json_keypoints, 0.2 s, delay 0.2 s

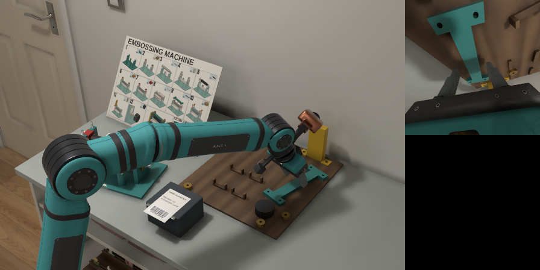R 632 -550 48, 34 -25 -91, 59 81 0, 59. Base. Camera -660 -690 1117, 77 26 -58, 29 -96 -3
{"arm": {"points": [591.5, -520.2, 156.8, 608.8, -581.8, 47.8, 655.1, -517.8, 47.6]}, "base": [0.0, 0.0, 0.000]}

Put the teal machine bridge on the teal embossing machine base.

{"arm": {"points": [591.7, -520.8, 149.5, 614.4, -574.6, 40.4, 649.6, -526.0, 40.3]}, "base": [0.1, 0.0, 0.000]}
